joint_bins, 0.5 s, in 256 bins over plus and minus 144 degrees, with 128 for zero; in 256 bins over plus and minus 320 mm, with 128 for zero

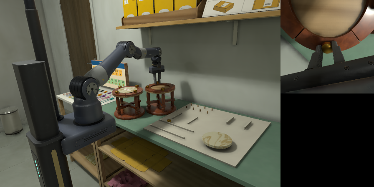R joints -9 71 24 0 85 117, 719 107 195, 0 0 -100, -95 31 0, 24. Torso joints 574. Base. Camera -380 -884 583, 64 70 -31, 72 -69 -7

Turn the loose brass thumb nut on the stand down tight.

128 128 128 128 128 128 91 128 128 128 128
